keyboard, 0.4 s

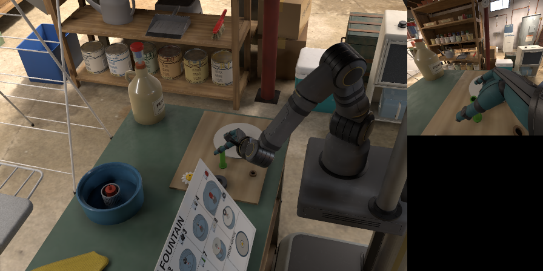R -1 939 1002, -72 61 32, 40 -1 92, 50, tips 13 -5 105, 13 79 107, 5 37 62. Base. Camera 1063, -4 67 74, 100 6 0

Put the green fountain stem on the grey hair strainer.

> d12 f39 s2 e6 j1
